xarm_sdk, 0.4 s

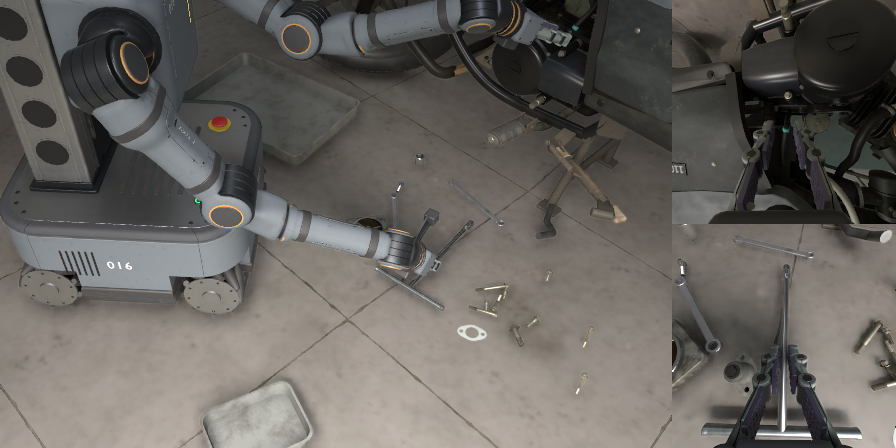R 604 -46 28, 39 54 -75, 81 -58 0, 10. L 802 157 466, 75 47 -46, -53 85 0, 26. Camera 441 -1080 1190, -3 70 -72, 100 5 1
right.set_servo_cartesian([603.6, -46.4, 28.1, -180.0, -41.8, 54.4])
right.set_gripper_position(79)
left.set_servo_cartesian([802.2, 156.6, 465.8, -179.8, 62.7, -147.7])
left.set_gripper_position(208)

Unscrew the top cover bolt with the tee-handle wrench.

right.set_servo_cartesian([603.4, -46.5, 37.7, -180.1, -42.0, 54.5])
right.set_gripper_position(0)
left.set_servo_cartesian([802.0, 156.7, 465.8, -179.9, 62.7, -147.8])
left.set_gripper_position(204)
